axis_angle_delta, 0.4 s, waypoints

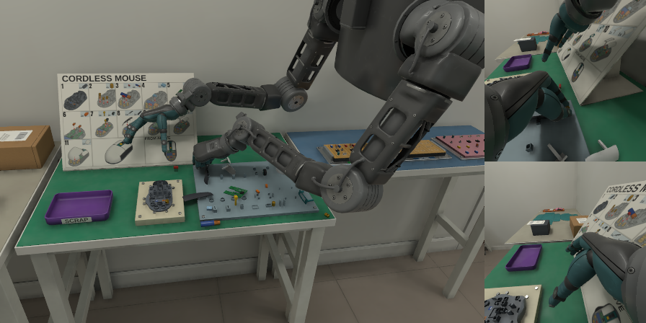R 604 -178 98, 31 52 -79, 93 -34 14, 96, tips 15 -12 123, 21 106 124, 4 106 125, -13 107 122. L 434 -184 18, 8 -50 -86, -100 -5 -6, 0, tips 15 -37 125, 16 -58 126, 7 -43 70, -10 -40 62. Base. Camera 525 782 587, -19 -84 -50, -98 19 5

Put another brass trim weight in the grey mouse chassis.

right position: 0.1 -0.1 0.1; thumb: 0.0 0.0 0.0; index: 0.0 0.0 0.0; ring: 0.0 0.0 0.0
left position: 0.0 0.2 1.2; gripper: 0.0; thumb: 0.0 -0.7 -0.2; index: 0.1 0.7 -0.2; middle: 0.0 0.0 -0.2; ring: 0.0 0.0 0.0
base: 0.0 0.0 0.0
